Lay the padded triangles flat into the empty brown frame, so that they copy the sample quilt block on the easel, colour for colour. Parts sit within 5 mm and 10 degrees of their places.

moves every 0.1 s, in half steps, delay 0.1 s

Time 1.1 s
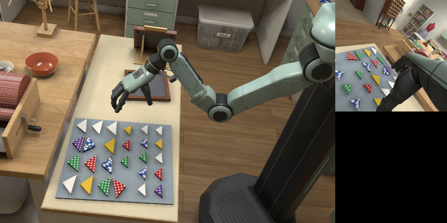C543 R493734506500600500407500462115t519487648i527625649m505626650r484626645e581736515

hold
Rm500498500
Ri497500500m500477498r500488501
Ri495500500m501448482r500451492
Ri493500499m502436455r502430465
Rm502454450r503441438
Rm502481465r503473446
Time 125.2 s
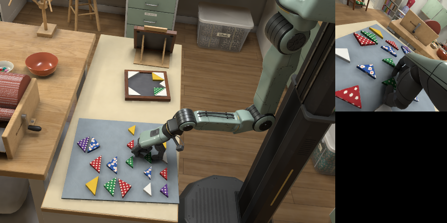C543 R512787484500600500400500504016t522532628i523581630m508552590r487549580e624740512

Rt500503500i501495500
Rt500498500i499500500
Rt500500499i500498499m500500498r500500498
R500502500t500501499m500499496r500500496
Rt500502499i500497499
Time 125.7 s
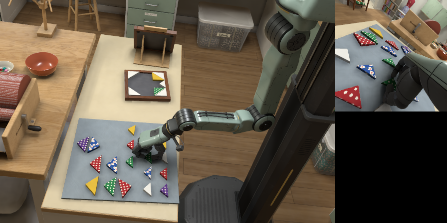C543 R512787484500600500400500504013t522533628i523578630m508552588r487549579e624740512

Rt500502500m500500496r500500496
Rm500500496r500500497
Rm500500496r500500497
R500498500m500500497r500501497
R500492500
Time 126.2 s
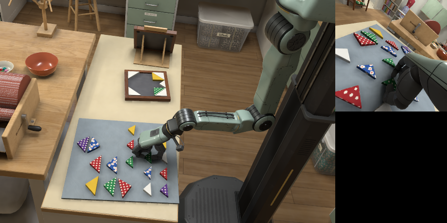C543 R512787484500600500400500504012t523534629i523578630m508552582r487549573e624740512

R500480500
R500464500
R501456510500504500500
R501460524500510500500
R504472548500518498500
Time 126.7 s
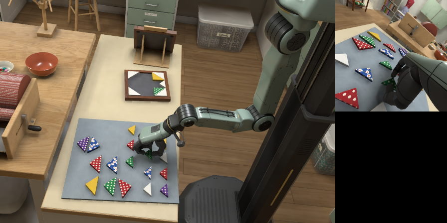C543 R512779485499600500400499506012t523533629i523578630m508552581r487550572e624740511

R507488574500528498500
R507496596500536500500
R509500610502540500500
R509500616502544500500
R510500618502546500500
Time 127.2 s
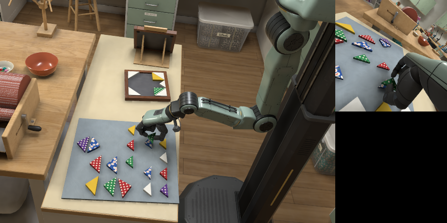C543 R514776509500600499407501536012t523533629i523578630m508552581r487550572e627740509

R510500618502544500500m500501499
R510500618504544500500
R510500618504546500500
R508500618504546500500
R510502620504544500500
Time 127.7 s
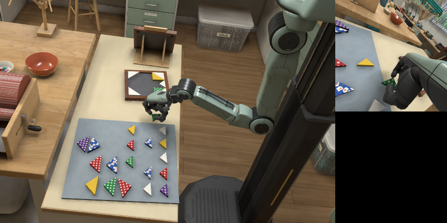C543 R517776542500600499431501572013t523533629i523578630m508553580r487550572e622740507

R510500618502544500500
R510500618502544500500
R508500618504546498500
R510500618504546498500
R510500618504544500500
